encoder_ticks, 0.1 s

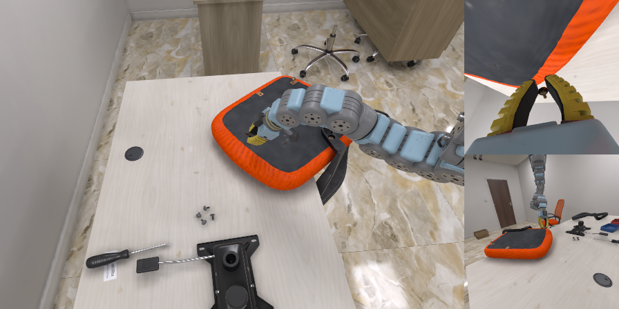R joints -3 -1 15 32 23 -30 -10, 606 3 142, 53 2 -85, -44 86 -26, 16. Torso joints 372. Base. Camera 242 542 854, 40 -48 -78, -78 -63 -2
2015,2037,2216,2417,2312,1704,1932,16,372,0,0,2048

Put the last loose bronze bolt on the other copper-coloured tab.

2035,2041,2179,2413,2250,1700,2023,12,372,0,0,2048
